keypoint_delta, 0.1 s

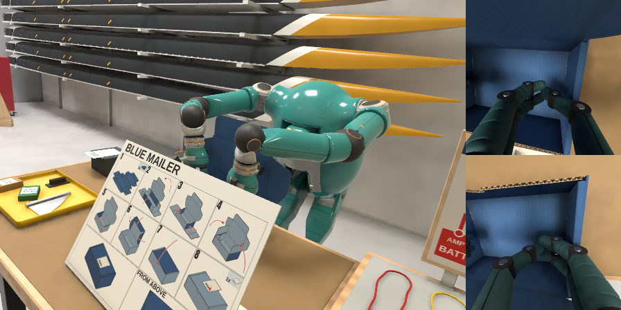R -66 402 868, 14 98 -13, -73 19 66, 0, tips 0 -7 145, 12 1 146, -12 1 146. L 52 402 760, -2 97 22, 74 17 -65, 0, tips 0 4 145, 12 -5 147, -12 -5 147. Base. Camera 465, 3 29 96, 99 -10 0

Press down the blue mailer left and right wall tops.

R497509501501500501501500501t500501499i500500500m500501500 L502510497500499502500499502t500500500i500502499m500503499
